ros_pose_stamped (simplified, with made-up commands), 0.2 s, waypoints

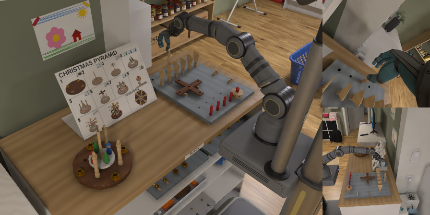R 709 -27 195, 6 -2 -100, 99 -14 6, 30, tips 13 18 104, 20 61 105, 6 61 105. Base. Camera -308 984 971, 56 -54 -63, -69 -72 1
pose: {position: {x: 0.7094, y: -0.0269, z: 0.1951}, orientation: {x: 0.756, y: 0.654, z: 0.016, w: 0.027}}
gripper: {position: 0.0302}
thumb: {thumb_x: 0.0125, thumb_y: 0.0180, thumb_z: 0.1045}
index: {index_x: 0.0203, index_y: 0.0608, index_z: 0.1054}
middle: {middle_x: 0.0055, middle_y: 0.0608, middle_z: 0.1055}
base: {forward: 0.0000, left: 0.0000, turn_left: 0.000}

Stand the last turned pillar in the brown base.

pose: {position: {x: 0.7280, y: -0.0784, z: 0.1746}, orientation: {x: 0.749, y: 0.662, z: 0.011, w: 0.028}}
gripper: {position: 0.0292}
thumb: {thumb_x: 0.0128, thumb_y: 0.0179, thumb_z: 0.1045}
index: {index_x: 0.0203, index_y: 0.0599, index_z: 0.1054}
base: {forward: 0.0000, left: -0.0001, turn_left: 0.000}
